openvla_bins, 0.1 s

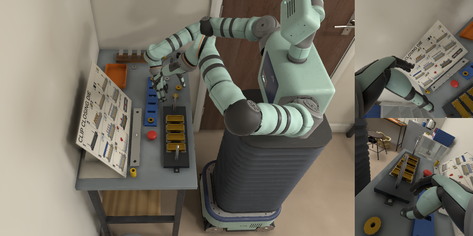R -58 -107 1508, 31 63 71, -16 77 -61, 43, tips 12 11 105, 21 67 105, 5 67 106. L -27 -115 1107, -5 61 79, 100 0 6, 81, tips 13 10 103, 18 -89 104, 3 -90 105. Base. Camera 1195, 5 -61 -79

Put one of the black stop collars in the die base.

127 115 141 127 132 129 137 128 128 128 128 128 128 128 128 128 128 128 128 128 128 128 255 128 128 128 128 128 128 128 128 128 128 128 128
